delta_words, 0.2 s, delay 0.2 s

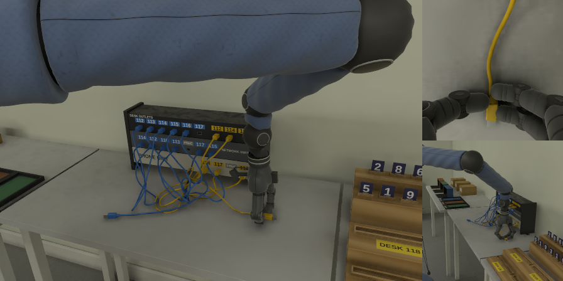R 129 620 866, 8 100 0, 34 -3 94, 4, tips 0 -15 158, 15 7 159, -15 15 160. Base. Camera 624, -1 39 92, 100 4 0

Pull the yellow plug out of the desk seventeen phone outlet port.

R down 1 near 1 tipaway 0 open 24t500489500i500519501m500510500 B500500500
